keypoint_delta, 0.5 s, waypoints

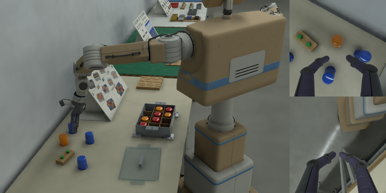R 486 837 1706, -1 100 0, -95 -1 -31, 8, tips 0 -13 146, 0 12 146. L -380 852 1339, -30 95 -10, -33 -1 94, 44, tips 0 30 146, 0 -30 146. Base. Camera 933, -2 46 89, 100 4 0

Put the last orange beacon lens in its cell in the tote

R500500500504500501495500499i500500500 L458508489478492498479491488t500501500i500500501 B500500500
